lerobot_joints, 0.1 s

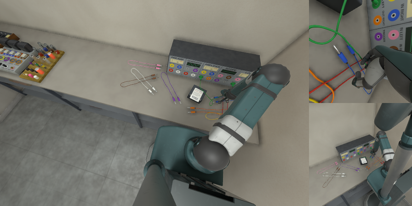R joints 26 66 95 -16 -57, 573 -272 901, -5 -53 -84, 92 29 -24, 14, tips 17 26 107, 17 67 108, 6 44 74. Torso joints 850. Base. Camera -2 189 1778, 40 11 -91, 26 -96 0
{"j1.pos": 26.0, "j2.pos": 66.1, "j3.pos": 95.4, "j4.pos": -16.3, "j5.pos": -56.7, "grip.pos": 15, "thumb_x.pos": 16.8, "thumb_y.pos": 26.4, "thumb_z.pos": 106.6, "index_x.pos": 17.3, "index_y.pos": 67.5, "index_z.pos": 107.8, "middle_x.pos": 6.4, "middle_y.pos": 43.9, "middle_z.pos": 73.9, "t1.pos": 849.5, "forward.pos": 0.0, "left.pos": 0.0, "turn_left.pos": 0.0}

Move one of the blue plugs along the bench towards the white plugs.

{"j1.pos": 26.1, "j2.pos": 66.5, "j3.pos": 97.0, "j4.pos": -19.3, "j5.pos": -47.0, "grip.pos": 15, "thumb_x.pos": 16.9, "thumb_y.pos": 26.7, "thumb_z.pos": 106.6, "index_x.pos": 17.3, "index_y.pos": 67.5, "index_z.pos": 107.7, "middle_x.pos": 6.4, "middle_y.pos": 43.2, "middle_z.pos": 73.4, "t1.pos": 849.6, "forward.pos": 0.0, "left.pos": 0.0, "turn_left.pos": 0.0}
